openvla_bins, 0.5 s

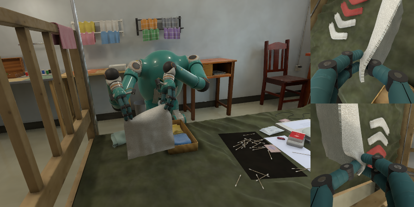R -124 63 789, 38 86 -32, 22 -43 -88, 0, tips 0 -11 145, 12 6 147, -12 4 147. L 55 18 858, -9 91 -40, -57 28 77, 0, tips 0 7 147, 12 -6 148, -12 -7 148. Base. Camera 597, -6 -94 -32

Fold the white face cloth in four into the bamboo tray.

98 151 136 128 128 128 0 128 128 128 128 128 128 128 128 128 98 151 136 130 129 130 0 128 128 128 128 128 128 128 128 128 128 128 128
